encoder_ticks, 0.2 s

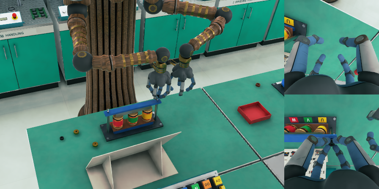R joints 11 82 -87 98 82 -94 36, 595 124 217, 0 0 -100, 64 77 0, 18, tips 0 -19 178, 19 0 178, 0 19 178, -19 0 178. L joints 68 89 -102 130 -98 81 -137, 516 302 168, 0 0 -100, -95 32 0, 75, tips 0 48 179, 48 0 179, 0 -47 179, -48 0 179. Torso joints 337. Base. Camera 1941 -467 1478, -71 26 -65, 30 95 6
2176,2981,1063,3166,2986,974,2460,18,0,-19,178,19,0,178,0,19,178,-19,0,178,2824,3062,891,3522,930,2974,494,75,0,48,179,48,0,179,0,-47,179,-48,0,179,337,0,0,2048

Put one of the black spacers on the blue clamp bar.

2177,2977,1059,3167,2981,977,2460,3,0,-18,177,16,0,177,0,16,177,-16,0,177,2824,3062,891,3522,930,2974,494,76,0,48,179,47,0,179,0,-47,179,-47,0,179,337,0,0,2048
